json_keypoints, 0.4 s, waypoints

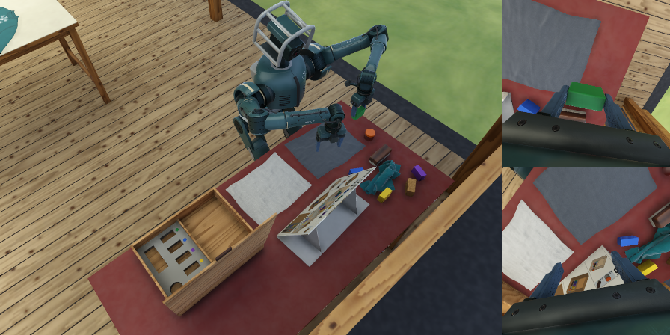R 455 -103 223, 0 1 -100, 46 89 1, 89. L 376 201 174, 1 0 -100, 0 100 0, 63. Base. Camera 1018 -952 1485, -45 34 -82, 64 77 -3
{"right": {"points": [454.6, -103.6, 343.1, 429.8, -151.3, 222.8, 479.5, -54.5, 223.4]}, "left": {"points": [375.4, 200.8, 294.2, 375.9, 243.0, 174.3, 376.2, 159.6, 174.0]}, "base": [0.0, 0.0, 0.000]}

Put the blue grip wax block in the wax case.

{"right": {"points": [528.9, -0.6, 281.7, 501.0, -44.7, 161.4, 557.9, 44.6, 162.1]}, "left": {"points": [375.5, 200.9, 294.1, 376.0, 241.2, 174.3, 376.3, 161.5, 174.0]}, "base": [-0.1, -0.1, 0.000]}
